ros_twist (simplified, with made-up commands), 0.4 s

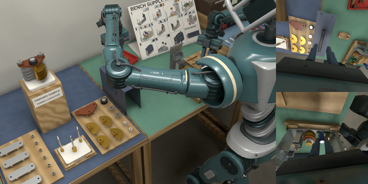R 357 -67 122, -13 33 -93, -94 -35 0, 16. L 502 330 242, 0 0 -100, 0 -100 0, 30. Base. Camera -459 839 1001, 63 -40 -67, -57 -82 -4

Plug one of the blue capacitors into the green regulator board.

right_twist: {linear: {x: -0.009, y: 0.136, z: -0.025}, angular: {x: 0.00, y: 0.00, z: 0.00}}
right_gripper: {position: 0.000}
left_twist: {linear: {x: 0.000, y: 0.000, z: 0.000}, angular: {x: 0.00, y: 0.00, z: 0.00}}
left_gripper: {position: 0.030}
cmd_vel: {linear: {x: 0.000, y: 0.000}, angular: {z: 0.000}}
